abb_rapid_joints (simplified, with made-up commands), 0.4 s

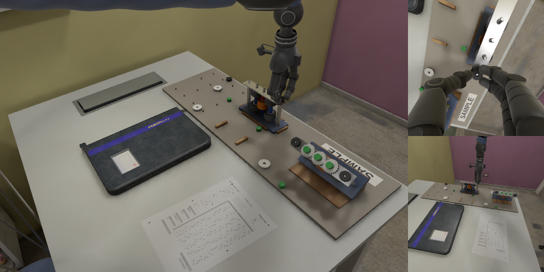R joints 83 80 -98 83 -73 -1 115, 626 -807 149, 3 -1 -100, 93 -38 3, 12, tips 0 -18 176, 15 16 177, -15 18 178. Torso joints 791. Base. Camera -230 -836 705, 72 25 -65, 27 -96 -7
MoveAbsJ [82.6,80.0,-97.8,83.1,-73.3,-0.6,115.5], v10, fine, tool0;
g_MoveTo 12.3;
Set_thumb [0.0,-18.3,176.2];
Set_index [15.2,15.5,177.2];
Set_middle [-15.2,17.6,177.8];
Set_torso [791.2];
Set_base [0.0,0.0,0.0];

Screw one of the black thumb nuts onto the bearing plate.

MoveAbsJ [83.1,79.3,-98.2,83.1,-74.3,-1.6,155.6], v10, fine, tool0;
g_MoveTo 0.0;
Set_thumb [0.0,-9.3,173.1];
Set_index [15.2,10.7,175.5];
Set_middle [-15.2,12.6,176.1];
Set_torso [788.4];
